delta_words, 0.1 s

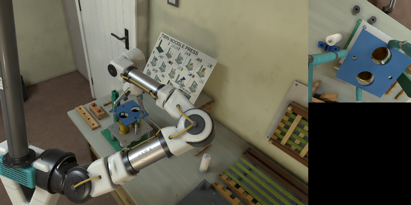R -64 717 755, 0 100 1, -64 0 77, 115, tips 0 -35 199, 68 38 199, -68 37 199. Base. Camera 929, 3 64 77, 100 -4 0

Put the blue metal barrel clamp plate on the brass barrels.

R left 1 down 8 tipaway 0 close 15t500503500i489497501m511497501 B500500500
